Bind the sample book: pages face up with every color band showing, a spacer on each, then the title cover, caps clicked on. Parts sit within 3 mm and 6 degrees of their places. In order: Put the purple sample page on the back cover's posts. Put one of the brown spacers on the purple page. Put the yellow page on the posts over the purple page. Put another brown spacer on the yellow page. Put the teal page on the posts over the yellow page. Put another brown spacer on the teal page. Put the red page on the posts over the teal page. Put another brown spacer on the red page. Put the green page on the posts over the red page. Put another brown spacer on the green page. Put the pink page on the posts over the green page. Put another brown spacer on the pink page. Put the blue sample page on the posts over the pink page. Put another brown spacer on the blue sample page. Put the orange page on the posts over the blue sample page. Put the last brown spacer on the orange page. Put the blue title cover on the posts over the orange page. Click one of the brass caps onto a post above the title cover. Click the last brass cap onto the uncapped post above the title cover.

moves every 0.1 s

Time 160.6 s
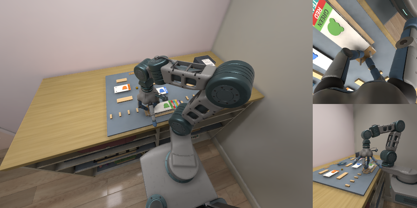C553 R487628342500600500404500471013t500484658i623500639m500516657r377500639e545546303 E483553

hold
hold
R500491500t500489500m500511500
R501482500t500481500m500519500
R503475504
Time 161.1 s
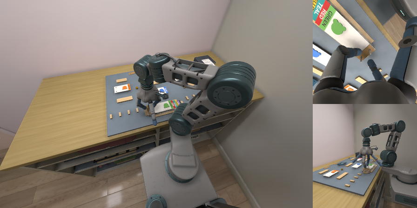C553 R487623342500600500404500471038t500471658i624500638m500528658r376500638e546546302 E483553

R507473511500502500500e503499500
R517480525499509500500
R528490539499516500500
R535499550500524500500
R538503554501529500500
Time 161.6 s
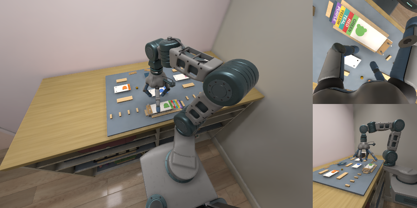C553 R500616360500600499400500498052t500465658i624500638m500535658r376500638e544544303 E483553

R539505555501532499500
R540506555501532499500
R539506556501532499500
R539505556501532500500
R539505556501533500500
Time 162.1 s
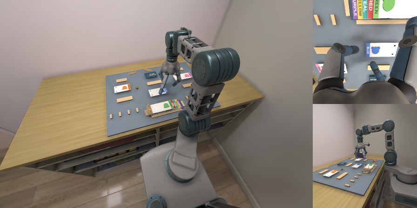C553 R520619389500600499415500553052t500465658i624500638m500535658r376500638e539544318 E483553

R539506556501533499500
R539506556501532499500
R538507555501531499500
R535512550501530500500
R529517543502527500500
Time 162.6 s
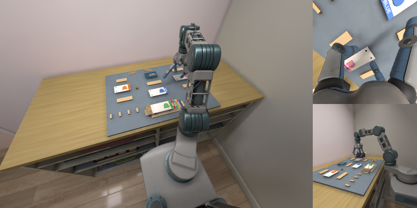C553 R540623416499600499457501590052t500465658i624500638m500535658r376500638e540552343 E483553

R519519529502520499500
R509517515501512499500
R501511505501506500500
hold
hold
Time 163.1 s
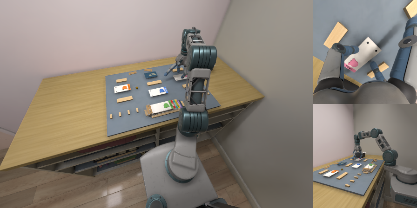C553 R544629422500600500472500596052t500465658i624500638m500535658r376500638e541556351 E483553

hold
hold
hold
hold
R500505500
R500509500
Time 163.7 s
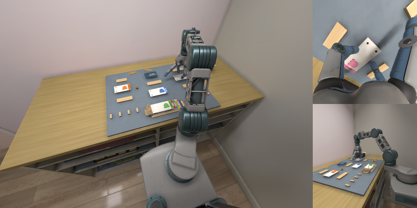C553 R544630422500600500472500596052t500465658i624500638m500535658r376500638e541556351 E483553

R500511501500499499500
R500509501
R499506500500500500500
hold
hold
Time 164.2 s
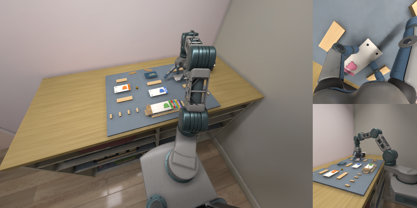C553 R544633422500600500471500596052t500465658i624500638m500535658r376500638e541557351 E483553

Rt500506500m500494500
hold
Rt500506500
Rt500505500m500494500
Rt500503499i498500502m500497499r501500501
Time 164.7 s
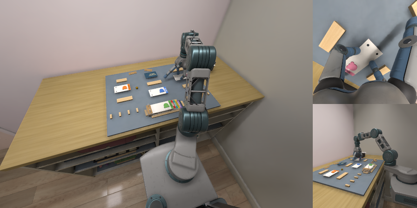C553 R544633422500600500471500596042t500470659i624500638m500531659r376500638e541557351 E483553

Ri496500503r502500502
Ri495500504r503500503
Ri496500504
Rr502500502
hold
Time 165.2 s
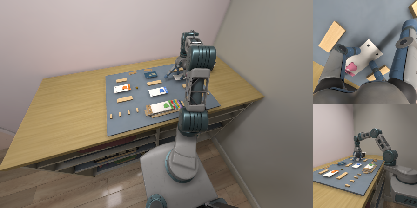C553 R544633422500600500471500596042t500471658i619500642m500532658r379500641e541557351 E483553

hold
R500493498i501500499
R497487495
R490485484
R481487471
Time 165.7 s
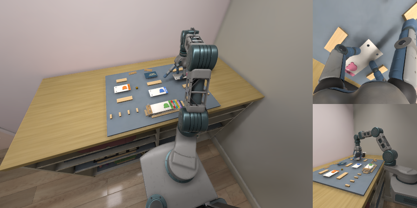C553 R541629418500600500472500596042t500471658i620500642m500532658r379500641e540554348 E483553

R474489458
R469492451e495480455
R467493447
R467493444
R465493444
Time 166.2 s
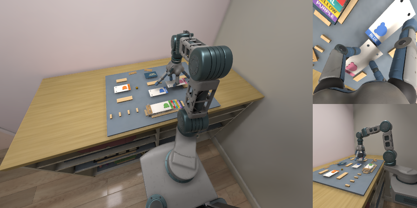C553 R524625391500600501472499596042t500471658i620500642m500532658r379500641e537545324 E483553

R464493444
R465492444
R465492443
R464493444
R465493445
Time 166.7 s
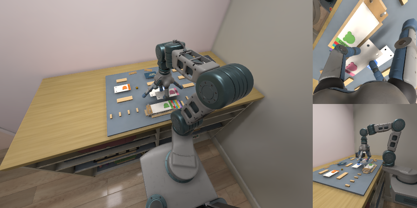C553 R506621362500600501472499596042t500471658i620500642m500532658r379500641e539545300 E483553

R467494448
R471496454
R479500467
R487503479
R494502490
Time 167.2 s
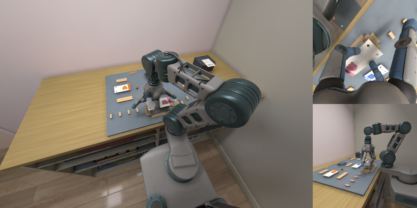C553 R495620344500600501472499596042t500471658i620500642m500532658r379500641e544550291 E483553

hold
hold
hold
R500502500500499500500
R500504500
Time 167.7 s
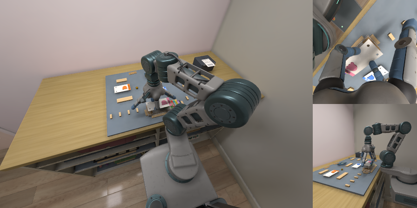C553 R495621343500600500471500596042t500471658i620500642m500532658r379500641e544550291 E483553

R500505500
R499504500
hold
R500501500
hold
hold
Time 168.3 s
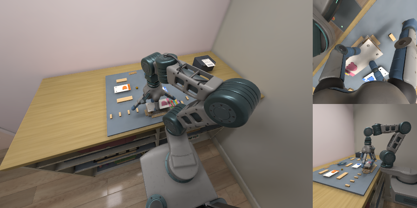C553 R494622343500600500471500596042t500471658i620500642m500532658r379500641e544550291 E483553

hold
R500505500
R500510500
R500512500
R500511500
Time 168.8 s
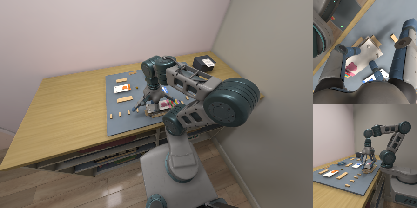C553 R494626343500600500471500596042t500471658i620500642m500532658r379500641e544550291 E483553

R500507500t500500499i501500499m500498499r499500499
Rt500497499i503500497m500501499r498500498
Rt500495500i504500496m500503500r497500497
Rt500495500m500504500r497500497
Rm500503500
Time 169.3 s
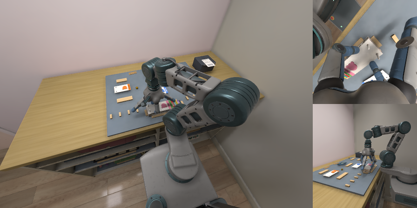C553 R494628343500600500471500596048t500466657i623500639m500533658r377500639e543550292 E483553

hold
hold
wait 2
R502493501t500512500m500488500
R506488502
R520489507499497500500t500512500m500488500
